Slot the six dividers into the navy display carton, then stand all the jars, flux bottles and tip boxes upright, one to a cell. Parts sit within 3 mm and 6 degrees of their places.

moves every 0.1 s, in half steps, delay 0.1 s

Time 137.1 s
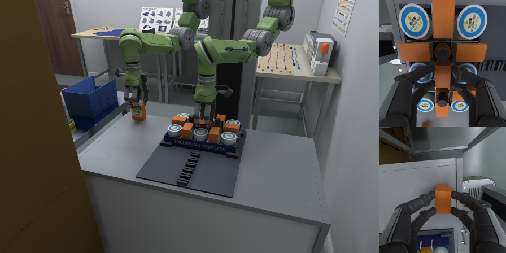C529 R445610495500600500535500594026t519480646i518522646m482522646r482480646e490556557 L514611455498600500470500405029t519522646i518478646m482478647r482523646e567553511

R540456482500528500500 Lt500502500i500498500m500498500r500502500e497486499
R561456470500542500500 L503496501500500500500t500503500i500497500m500497500r500503500
R581456462500558500500 L503482501
R596458455500568500500 L503468501m500497500
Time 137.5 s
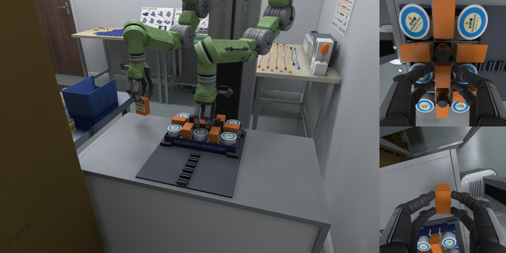C529 R452602491500600500551500586026t519480646i518522646m482522646r482480646e491554557 L514611455499600500470500405034t519525646i518475646m482476647r482525646e567551511

R606460453499576498500 L511454495t500501500i500499500
R610462453499578498500e506490473 L523450488t500503500i500497500m500496500r500502500e501490497
R616466455499580498500 L545456473t500508500i500491500m500491500r500508500
R617472459501580497500 L565470460t500513500i500486500m500487499r500513500
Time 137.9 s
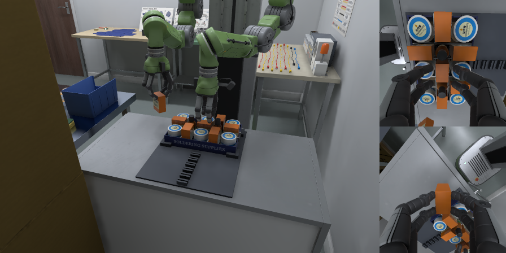C529 R472594481499600500587501549026t519480646i518522646m482522646r482480646e492553553 L516603454498600500470500405038t519527646i518473646m482473647r482527646e568549511

R614482462501580497500 L587486446t500513500i500486500m500487499r500514500
R607490465499574498500 L603496437499500498500i500491500m500491500
R589498473499562498500 L615502429
R567504483499546498500 L618506426
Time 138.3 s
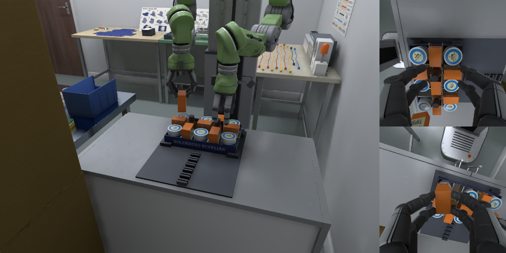C529 R495590473499600500600501496026t519480646i518522646m482522646r482480646e495554546 L532599443498600500470500405067t519542646i518458646m482459646r482541647e573548508

R543510489499530498500 L616510426
R524518496499516498500 L608512432498500496500
R509526500499508498500 L591512444
R503532501 L569510458
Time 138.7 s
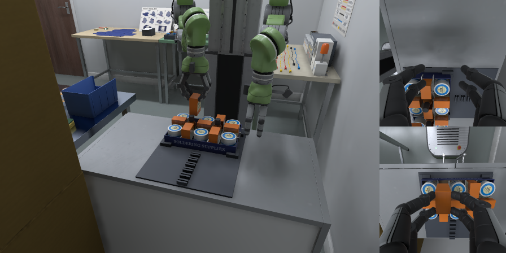C529 R505592470499600500596501472026t519480646i518522646m482522646r482480646e497557542 L555601428499600500470500405069t519543646i518457646m482457647r482543647e579547501

R499528503 L543510474499500498500
R499522503 L523508488
R499514503 L509504496
R499508503
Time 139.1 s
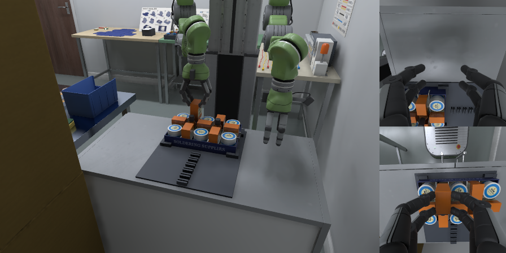C529 R506598470500600500596500471026t519480646i518522646m482522646r482480646e497561542 L566604422499600501470501405069t519543646i518457646m482457647r482543647e581546497

hold
hold
hold
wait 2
L497498503
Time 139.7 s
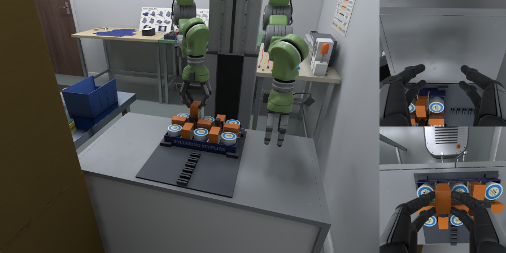C529 R506599470500600500596500471026t519480646i518522646m482522646r482480646e497562543 L566604421500600500470500405069t519543646i518457646m482457647r482543647e582546497

R499500503
hold
hold
hold
R498502501499498498500
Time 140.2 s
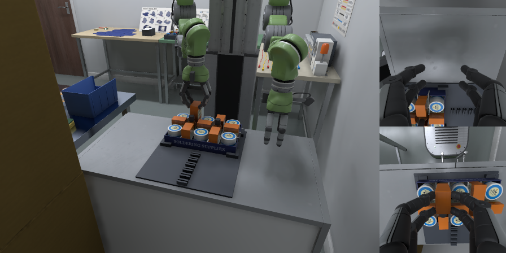C529 R506599470500600500596500471026t519480646i518522646m482522646r482480646e497562543 L566604421500600500470500405069t519543646i518457646m482457647r482543647e581546497

R496506502497496499500
R496520502e499508507
R499534503500498500500e500508509
R499544503
